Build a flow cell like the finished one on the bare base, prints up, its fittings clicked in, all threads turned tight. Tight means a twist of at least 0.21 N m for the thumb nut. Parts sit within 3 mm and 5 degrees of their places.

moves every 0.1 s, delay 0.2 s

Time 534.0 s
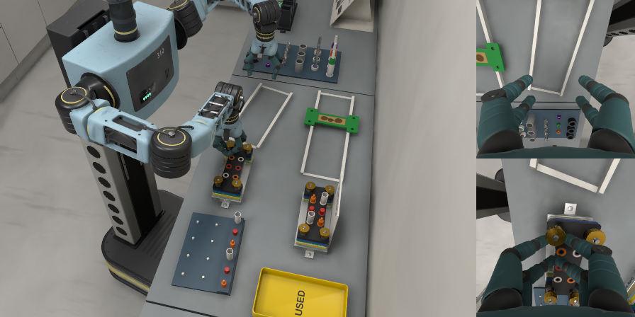C549 R497759489500600500599500487017t517484630i519517631m481504627r481495627e465688422 L526736559500600500403500523067t519541631i519459631m481459631r481541631e487693624

hold
Rt501532481i499454463
R499499501500500500500
hold
hold
hold
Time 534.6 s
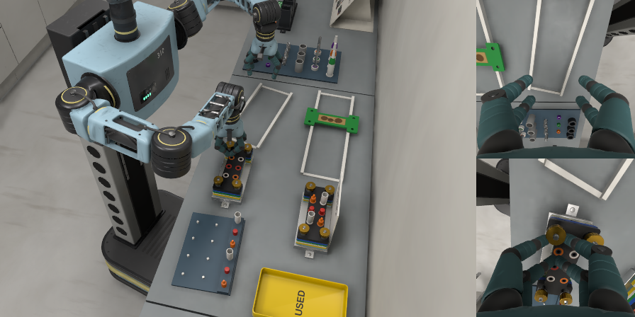C549 R498759489500600499600500500016t518485630i519517631m481504627r481495627e465688422 L526736559500600500403500523067t519541631i519459631m481459631r481541631e487693624

Rt501523489i499464478m500474481r500526481
Rt500507498i500488496m500492496r500508496
Rt500499500i500501500m500502500r500498500
Rt500497500i500503500m500504500r500496500
R499500501t500495499i500505499m500508500r500493500
Rt501493500i500506499m500514502r500487502
Rt501492501i500505500m500514503r500487503
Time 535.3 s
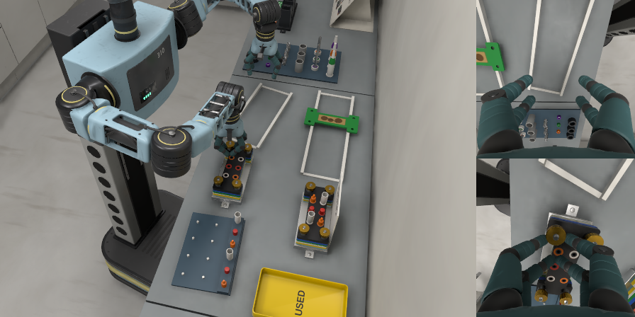C549 R498759489500600499600500500022t517481630i519520631m481508628r481491628e465688422 L526737559500600500403500523067t519541631i519459631m481459631r481541631e487693624

Rt501498501i500501500
Rm500506502r500494502
Rr500497501
hold
hold
R497499503501510500500
